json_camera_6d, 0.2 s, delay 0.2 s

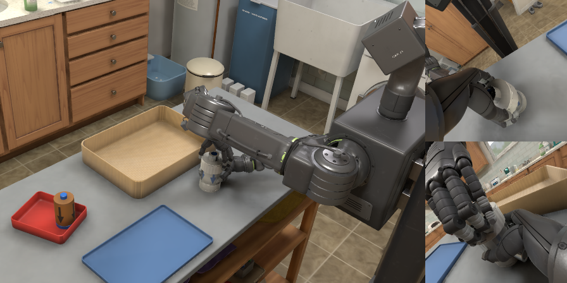R -7 105 1542, -65 59 -49, -76 -44 48, 57, tips 13 6 105, 18 74 105, 3 76 105, -10 77 102, -23 74 91. L -1 60 1515, -22 77 60, -89 -41 19, 65, tips 14 -3 105, 18 -81 106, 3 -81 105, -11 -75 102, -23 -77 91. Base. Camera 1800, 11 -82 -56
{"right": {"position": [-0.007, 0.105, 1.542], "rotation": [-0.072, -0.682, -0.728, -0.757, -0.438, 0.485], "gripper": 0.057, "thumb": [0.013, 0.006, 0.105], "index": [0.018, 0.074, 0.105], "middle": [0.003, 0.076, 0.105], "ring": [-0.010, 0.077, 0.102], "little": [-0.023, 0.074, 0.091]}, "left": {"position": [-0.001, 0.060, 1.515], "rotation": [-0.392, 0.492, -0.777, -0.892, -0.409, 0.192], "gripper": 0.065, "thumb": [0.014, -0.003, 0.105], "index": [0.018, -0.081, 0.106], "middle": [0.003, -0.081, 0.105], "ring": [-0.011, -0.075, 0.102], "little": [-0.023, -0.077, 0.091]}, "base": [0.000, 0.000, 0.000]}

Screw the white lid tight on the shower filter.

{"right": {"position": [-0.007, 0.104, 1.542], "rotation": [-0.075, -0.685, -0.724, -0.759, -0.432, 0.487], "gripper": 0.042, "thumb": [0.014, 0.043, 0.097], "index": [0.017, 0.056, 0.104], "middle": [0.003, 0.066, 0.104], "ring": [-0.009, 0.070, 0.102], "little": [-0.023, 0.071, 0.092]}, "left": {"position": [-0.001, 0.058, 1.516], "rotation": [-0.522, 0.435, -0.733, -0.824, -0.480, 0.302], "gripper": 0.051, "thumb": [0.014, -0.041, 0.098], "index": [0.017, -0.056, 0.106], "middle": [0.005, -0.068, 0.105], "ring": [-0.010, -0.073, 0.102], "little": [-0.024, -0.078, 0.090]}, "base": [0.000, 0.000, 0.000]}
